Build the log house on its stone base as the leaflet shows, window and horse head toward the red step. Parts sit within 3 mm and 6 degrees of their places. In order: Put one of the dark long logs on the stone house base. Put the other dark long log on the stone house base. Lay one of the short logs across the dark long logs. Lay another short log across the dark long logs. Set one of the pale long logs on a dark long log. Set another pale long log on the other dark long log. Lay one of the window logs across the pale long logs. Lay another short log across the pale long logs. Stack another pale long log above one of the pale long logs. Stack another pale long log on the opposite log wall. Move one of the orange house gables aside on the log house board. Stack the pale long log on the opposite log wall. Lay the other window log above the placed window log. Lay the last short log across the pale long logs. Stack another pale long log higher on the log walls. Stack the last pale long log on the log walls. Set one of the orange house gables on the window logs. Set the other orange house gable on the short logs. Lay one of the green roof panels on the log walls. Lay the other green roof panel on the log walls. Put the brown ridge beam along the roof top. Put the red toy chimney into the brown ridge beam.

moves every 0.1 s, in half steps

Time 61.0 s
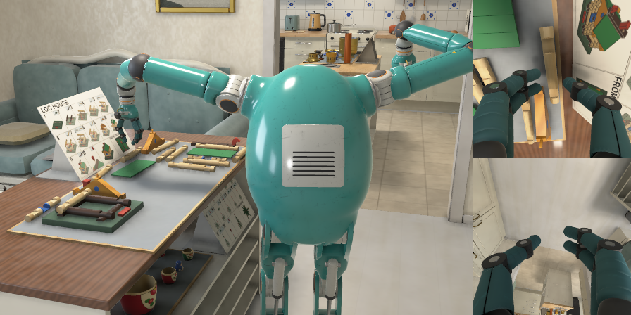C518 R659596771514595527401513505032t500475645i512524647m488524647e692556694 L391647773499600499409500541031t500525646i512476647m488477647e420565708

L506526492501474498500
L504522495501480498500
L502516496502486501500
L501510498
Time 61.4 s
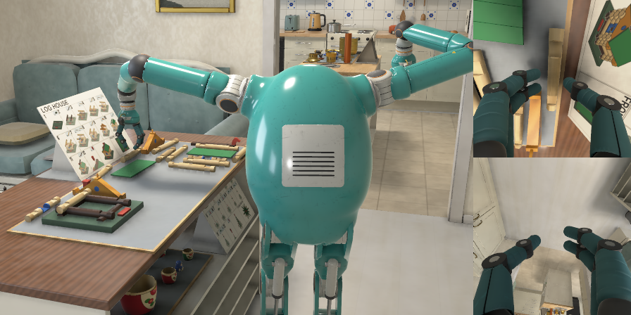C518 R659596771514595527401513505032t500475645i512524647m488524647e692556694 L392652772500600500404500528031t500525646i512476647m488477647e419566708

L501504498500498500500
L500500500
hold
L499502502
L498514508500502500500
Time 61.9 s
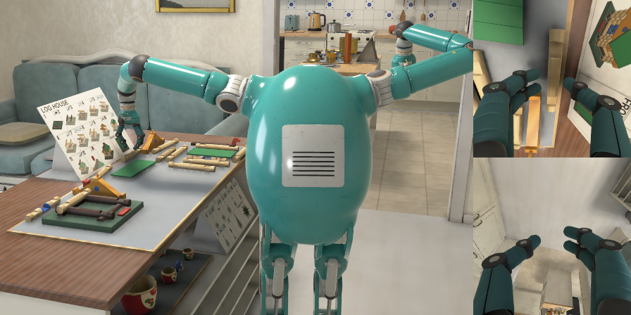C518 R659596771514595527401513505032t500475645i512524647m488524647e692556694 L391652772500600500404500528031t500525646i512476647m488477647e419566708

L498526513497502501500
L499532511497502501500
L499532506
L499524502
